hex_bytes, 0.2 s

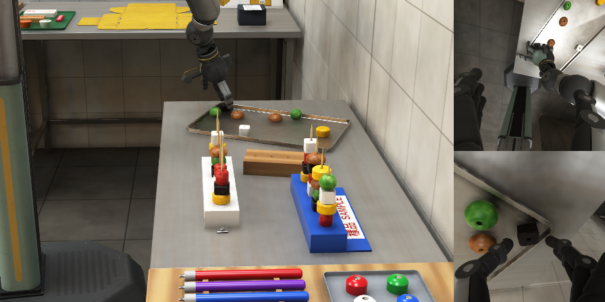R -1 681 2111, 31 92 24, -37 -12 92, 46, tips 0 -33 145, 23 103 128, 0 31 147, -23 45 151. L -41 313 2144, 0 100 0, 19 0 -98, 126, tips 0 76 145, 23 -74 147, 0 -74 147, -23 -74 147. Base. Camera 717, 0 37 93, 100 0 0

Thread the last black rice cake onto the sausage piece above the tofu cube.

8187F483D800800800A258008008008008008008008008008007F17F1800800800800800800000800800800800800800800800800800800800800800800
